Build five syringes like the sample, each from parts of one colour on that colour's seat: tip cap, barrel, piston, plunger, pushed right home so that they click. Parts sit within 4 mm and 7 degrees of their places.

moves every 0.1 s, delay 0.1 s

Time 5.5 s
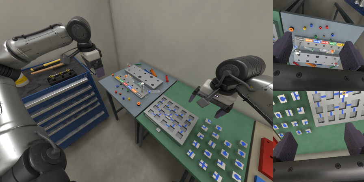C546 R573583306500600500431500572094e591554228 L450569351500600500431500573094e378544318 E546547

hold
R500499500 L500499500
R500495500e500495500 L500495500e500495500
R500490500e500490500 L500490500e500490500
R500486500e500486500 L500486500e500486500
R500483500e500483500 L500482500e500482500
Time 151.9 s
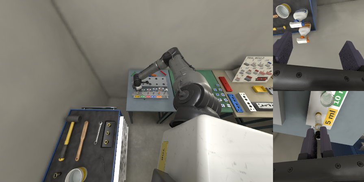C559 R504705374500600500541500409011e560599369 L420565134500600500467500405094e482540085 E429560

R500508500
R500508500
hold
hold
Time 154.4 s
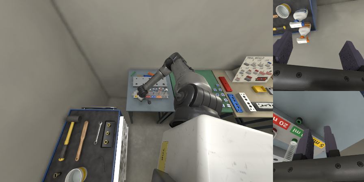C559 R515715351500600501432501427024e565605366 L420565134500600500467500405094e482540085 E429560

R510508502500526500500
R511509505500528500500
R511510508500531501500
R511511509500532501500
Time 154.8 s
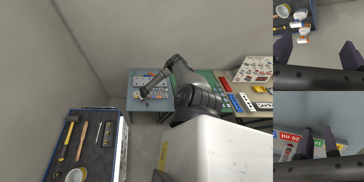C559 R520718352500600500408500460024e567607365 L420565134500600500467500405094e482540085 E429560

R510511508500530500500
R507511506500522500500
R505511504500513500500
R502507502500506500500
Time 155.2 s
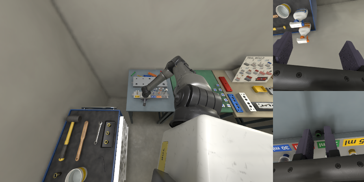C559 R524723356500600500400500498024e569609363 L420565134500600500467500405094e482540085 E429560

hold
hold
R501499500500500500500
hold
R500501501
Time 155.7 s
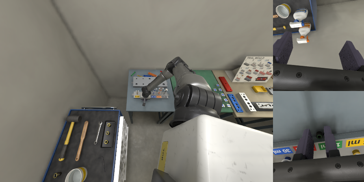C559 R524724356500600500400500501024e570611363 L420565134500600500467500405094e482540085 E429560

R500506501
R500510500
R501511500
R500508500500500500486
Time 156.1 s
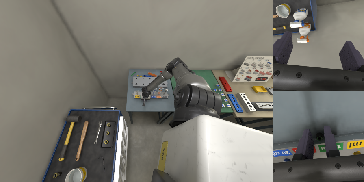C559 R524726356500600500400500501024e569612362 L420565134500600500467500405094e482540085 E429560

R500504500
hold
hold
hold
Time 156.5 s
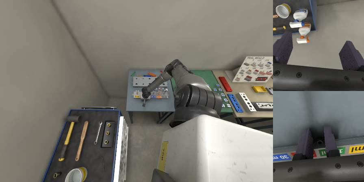C559 R524729356500600500400500501021e569614361 L420565134500600500467500405094e482540085 E429560

hold
R500499500
R500493500500500500496
R500486501500500500504
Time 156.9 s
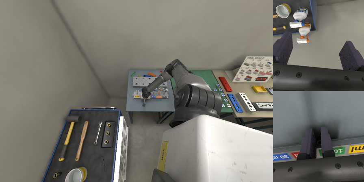C559 R524728356500600500400500501013e569614361 L420565134500600500467500405094e482540085 E429560

R500475502500499500500
R500467503500497500500
R498463508500492500500
R496462513500486500500
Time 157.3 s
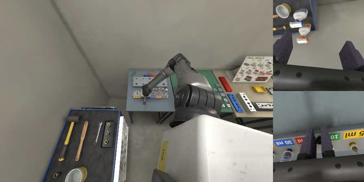C559 R524717357500600500400500498013e571606365 L420565134500600500467500405094e482540085 E429560

R495463520500480500500
R495465525500475500500
R495474524499476499500
R495484519499480500500
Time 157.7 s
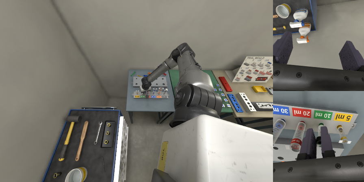C559 R522701366500600501406500467013e572592369 L420565134500600500467500405094e482540085 E429560

R497496512500487500500
R499504507501493500500
R499505503
hold
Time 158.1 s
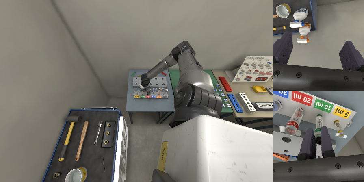C559 R521700371500600500413500451013e572589370 L420565134500600500467500405094e482540085 E429560

R500500500500500500500
hold
hold
hold
R501504502
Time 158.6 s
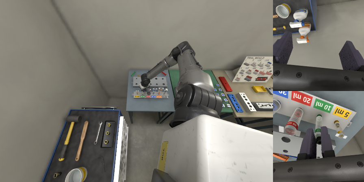C559 R521700371500600500413500451013e572590370 L420565134500600500467500405094e482540085 E429560

R501508503
R501509502
R500508501
hold
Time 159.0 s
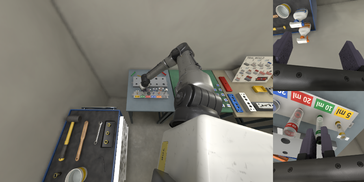C559 R521702372500600500413500451013e571592369 L420565134500600500467500405094e482540085 E429560

hold
hold
R500500500500500500510 L500493506
R500499500 L500484514
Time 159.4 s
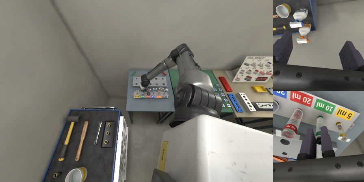C559 R521703372500600500413500451013e571593369 L420565134500600500467500405094e482540085 E429560

R500493500 L500473524
R502485502500497500500 L500464532
R509476511500489500500 L500457539
R517469520500480500500 L500454542
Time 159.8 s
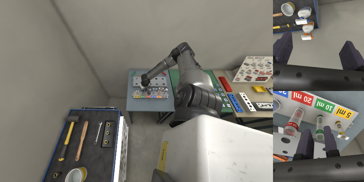C559 R521700372500600500414500450023e572590370 L420554144500600499467499405094e481525093 E429560

R524466527500474500500 L501456541
R526467528500471500500 L501461536
R521477523500476500500 L500470527
R514488515500484500500 L500480518
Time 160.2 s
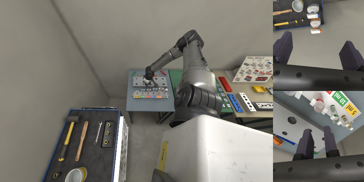C559 R530687382500600501437500423023e576573371 L421535161500600500467500405094e480506108 E429560

R507497507499492499500 L500490509
hold
R499500500500500500500
hold
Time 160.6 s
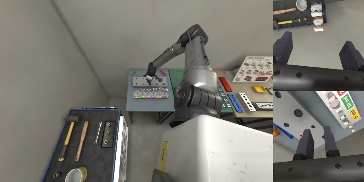C559 R534683386500600500449500414023e577569371 L421530166500600500467500405094e479502113 E429560

R500500500
hold
hold
R501501500
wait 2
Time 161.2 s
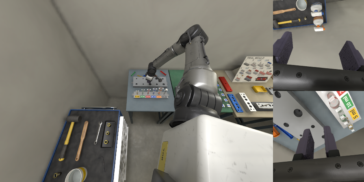C559 R534684386500600500449500414023e577569371 L421530166500600500467500405094e479502112 E429560

hold
R501500500
R502500499 B502500500
R505500499 B504501500
R506499501 B506502500
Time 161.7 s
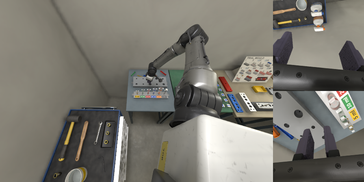C559 R535684386500600500449500414023e577569370 L421530166500600500467500405094e480502112 E429560

R509500500 B509503500
R510500501 B510504500
R512500499 B512504500
R514500499 B513504500
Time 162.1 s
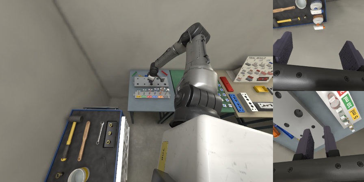C559 R539684386500600500449500414023e578567370 L421530166500600500467500405094e480502112 E429560

R514499501 B514504500
R515501499 B515505500
R516500500 B515505500
R515500499 B515505500
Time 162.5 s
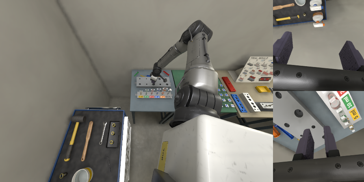C559 R546684386500600500449500414023e579564370 L421530166500600500467500405094e480502112 E429560

R516499500 B514505500
R515500499 B513504500
R513500500 B512504500
R512500501 B511504500
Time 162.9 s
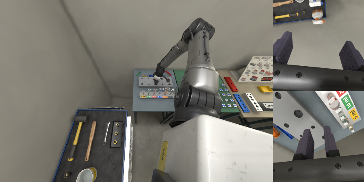C559 R552684386500600500449500414023e579562370 L421530166500600500467500405094e480502112 E429560

R510501499 B510503500
R508500501 B508503500
R507500500 B506502500
R504500499 B504501500
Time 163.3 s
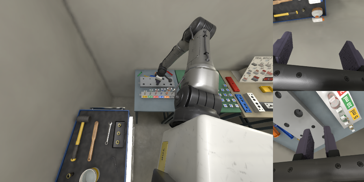C559 R556684386500600500449500414023e579561370 L421530166500600500467500405094e480502112 E429560

R502499501
hold
hold
hold
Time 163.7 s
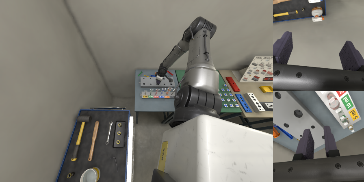C559 R557684386500600500449500414023e578560370 L421530166500600500467500405094e479502112 E429560

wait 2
L500501500
L500502500
Re500500499 L500503500e500504500
R500499500 L500505500e500506501
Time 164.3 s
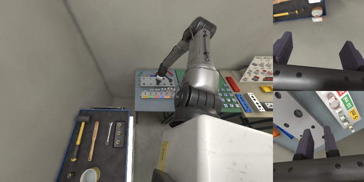C559 R557684386500600500449500414023e578560370 L421530166500600500467500405094e479502112 E429560

L500506500e500507501
Re500500499 L500507500e500508500
Re501500499 L500509500e500509500
Re501500498 L500511500e500511500
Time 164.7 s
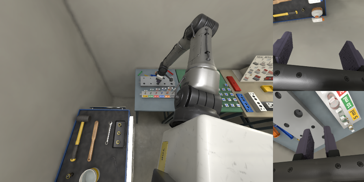C559 R557680386500600500449500414023e578557369 L421530166500600500467500405094e479502112 E429560

Re501501498 L500512500e500512500
Re501501497 L500513500e500514500
Re501500497 L500515500e500515500
Re501501496 L500516500e500516500
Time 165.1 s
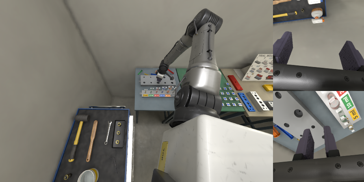C559 R557675386500600500449500414023e579552368 L421530166500600500467500405094e479502112 E429560

Re502501496 L500517500e500517500
Re502502495 L500517500e500518500
Re502502494 L500518500e500519500
Re503502493 L500519500e500519500
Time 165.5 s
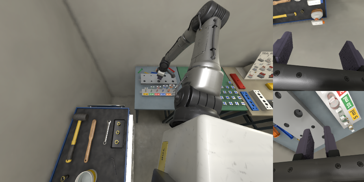C559 R557668386500600500449500414023e579546366 L421530166500600500467500405094e479502112 E429560

Re504503493 L500521500e500520500
Re504503492 L500521500e500520500
Re504503492 L500522500e500521500
Re505504491 L500522500e500521500
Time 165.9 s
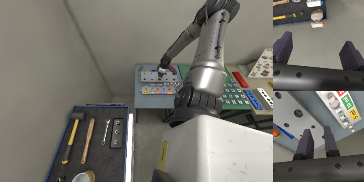C559 R557659386500600500449500414023e581538363 L421530166500600500467500405094e479502112 E429560

Re506505491 L500523500e500522499
Re506505490 L500523500e500522499
Re506506490 L500523500e500522499
Re506506490 L500522500e500521500
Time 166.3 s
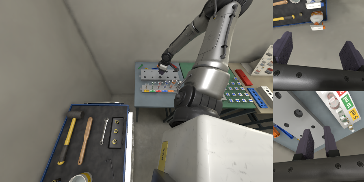C559 R557650386500600500449500414023e583531360 L421531166500600500467500405094e479503112 E429560

Re506506490 L500521500e500521500
Re506507489 L500521500e500521500
Re507508489 L500521500e500521500
Re507508489 L500521500e500521500
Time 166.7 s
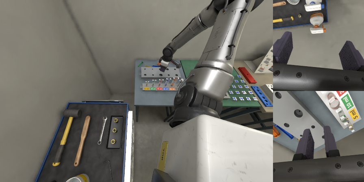C559 R557641386500600500449500414023e585525355 L421532166500600500467500405094e479503112 E429560

Re506508489 L500521500e500521500
Re506509489 L500520500e500521500
Re506509488 L500520500e500520500
Re506510488 L500520500e500520500
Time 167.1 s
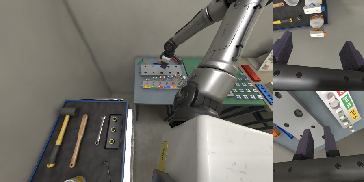C559 R557632386500600500449500414023e588519350 L421532166500600500467500405094e479503112 E429560

Re506510488 L500520500e500520500
Re506511489 L500519500e500520500
Re505511489 L500519500e500520500
Re505511489 L500518500e501520501
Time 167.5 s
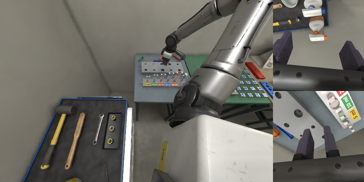C559 R557623386500600500449500414023e591515345 L421531166500600500467500405094e479503112 E429560

Re505512489 L500517500e501519501
Re505512489 L500516500e501519501
Re504511490 L500515500e501517501
Re503510492 L500513500e500514501
